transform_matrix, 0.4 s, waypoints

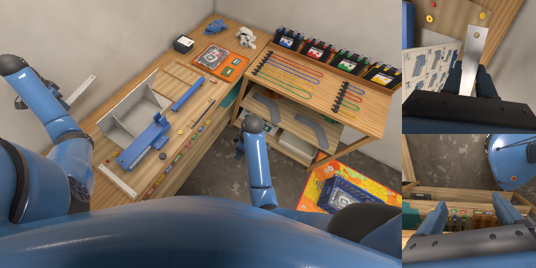R 423 -154 956, 0 0 -100, -96 28 0, 86. L 487 644 1115, 6 5 -100, 35 94 7, 29. Base. Camera 95 7 1711, 46 4 -89, 9 -100 0
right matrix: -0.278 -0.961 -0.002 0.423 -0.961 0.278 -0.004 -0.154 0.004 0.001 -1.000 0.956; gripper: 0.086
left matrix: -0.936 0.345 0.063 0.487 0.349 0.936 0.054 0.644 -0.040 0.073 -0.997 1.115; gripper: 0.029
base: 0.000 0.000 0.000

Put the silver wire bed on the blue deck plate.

right matrix: -0.278 -0.961 -0.001 0.422 -0.961 0.278 -0.003 -0.154 0.003 0.000 -1.000 0.957
left matrix: -0.871 0.308 0.383 0.406 0.439 0.837 0.326 0.501 -0.220 0.452 -0.864 1.114; gripper: 0.000
